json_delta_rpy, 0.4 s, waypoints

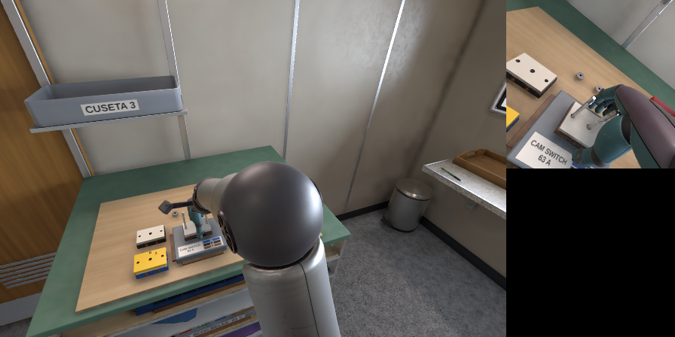R 588 106 60, 0 9 -100, 100 7 1, 70, tips 15 4 125, 21 89 125, 4 90 125, -13 90 121, -28 92 108. Base. Camera 26 124 625, 79 -29 -55, -34 -94 0

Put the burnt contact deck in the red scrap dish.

{"arm": {"position": {"x": 0.0, "y": -0.2, "z": -6.3}, "grip": 0.67, "thumb": {"thumb_x": 0.0, "thumb_y": 4.0, "thumb_z": 0.0}, "index": {"index_x": 0.0, "index_y": -6.0, "index_z": 0.0}, "middle": {"middle_x": 0.0, "middle_y": -6.0, "middle_z": 0.0}, "ring": {"ring_x": 0.0, "ring_y": -6.0, "ring_z": 0.0}, "little": {"little_x": 0.0, "little_y": -6.0, "little_z": 1.0}}, "base": {"forward": 0.1, "left": -0.1, "turn_left": 0.0}}
